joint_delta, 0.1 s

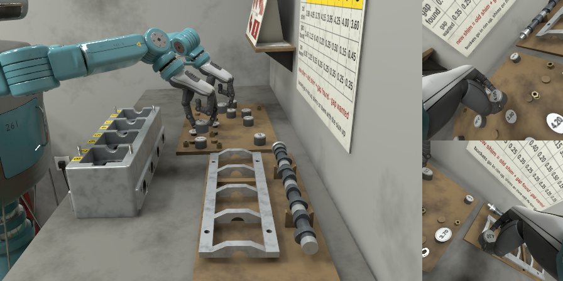R joints 115 7 -97 58 71 -71 59, 699 -38 122, 1 0 -100, 100 -5 1, 17, tips 15 25 124, 16 70 125, 6 45 63. L joints 105 29 -82 65 66 -67 36, 725 202 99, 2 0 -100, -100 5 -2, 17, tips 15 -25 124, 16 -69 125, 6 -45 62. Torso joints 204. Base. Camera 856 -918 430, -14 92 -38, 99 13 -4

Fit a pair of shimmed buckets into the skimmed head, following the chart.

R500497500496500499499485t501511497i501488498m500500500 L500502501500501501498485t502488497i501512497m500500500 B487457501
